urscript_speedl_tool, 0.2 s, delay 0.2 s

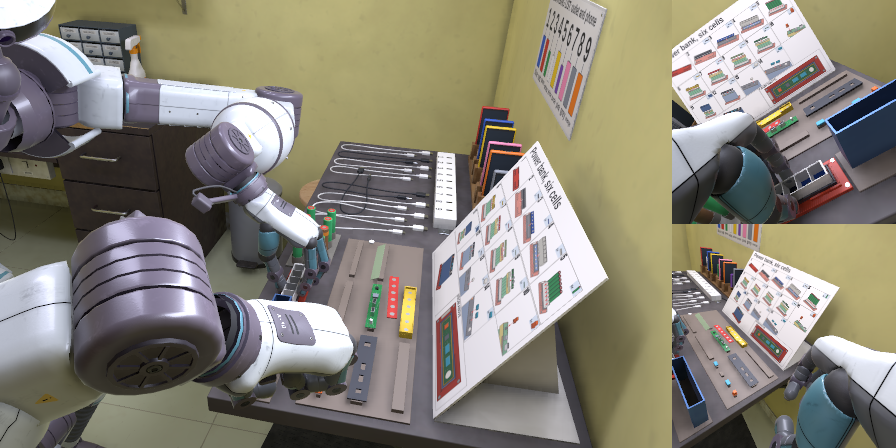R -33 409 369, -12 95 28, 93 1 36, 11, tips 24 36 133, 26 80 135, 9 54 92. L -54 541 728, 3 100 -2, -99 4 14, 17, tips 22 -38 153, 30 -75 155, 6 -77 154. Base. Camera 578, 2 50 87, 100 -4 0

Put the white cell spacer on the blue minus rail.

speedl(in_tool([0.000, 0.000, 0.000, 0.00, 0.00, 0.00]), a=5) # right
rq_move(232) # right
set_thumb([0.000, 0.000, 0.000]) # right
set_index([0.000, 0.000, 0.000]) # right
set_middle([0.000, 0.000, 0.000]) # right
speedl(in_tool([0.000, 0.000, 0.000, 0.00, 0.00, 0.00]), a=5) # left
rq_move(209) # left
set_thumb([-0.001, 0.009, 0.001]) # left
set_index([0.000, -0.007, 0.001]) # left
set_middle([0.000, -0.006, 0.001]) # left
set_base([0.000, 0.000, 0.00])
